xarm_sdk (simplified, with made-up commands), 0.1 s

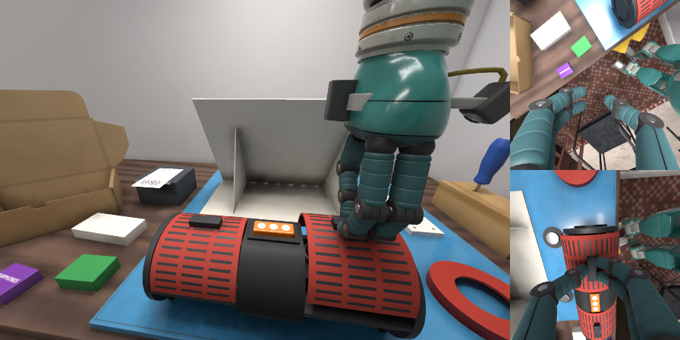R 331 -145 956, -1 1 -100, -95 30 2, 9, tips 0 -17 145, 12 8 146, -12 8 147. L 349 262 1054, -1 -2 -100, -82 -58 2, 25, tips 0 22 145, 12 -20 147, -12 -21 147. Base. Head -9 23. Camera 200 -15 1077, 91 -15 -39, -16 -99 0
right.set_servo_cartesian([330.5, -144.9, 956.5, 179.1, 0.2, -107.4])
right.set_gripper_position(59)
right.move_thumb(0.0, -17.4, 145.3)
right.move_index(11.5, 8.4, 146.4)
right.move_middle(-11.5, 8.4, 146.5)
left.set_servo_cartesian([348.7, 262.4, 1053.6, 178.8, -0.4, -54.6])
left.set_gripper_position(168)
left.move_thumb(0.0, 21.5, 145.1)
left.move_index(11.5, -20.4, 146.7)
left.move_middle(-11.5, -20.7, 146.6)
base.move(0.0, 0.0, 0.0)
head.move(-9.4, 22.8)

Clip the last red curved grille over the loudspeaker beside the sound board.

right.set_servo_cartesian([330.6, -144.3, 952.1, 179.2, 0.2, -107.4])
right.set_gripper_position(0)
right.move_thumb(0.0, -2.2, 139.0)
right.move_index(11.5, -1.9, 142.1)
right.move_middle(-11.5, -3.4, 141.5)
left.set_servo_cartesian([348.7, 262.4, 1053.6, 178.8, -0.4, -54.7])
left.set_gripper_position(170)
left.move_thumb(0.0, 21.6, 145.1)
left.move_index(11.5, -20.4, 146.4)
left.move_middle(-11.5, -21.3, 146.4)
base.move(-0.1, 0.0, 0.0)
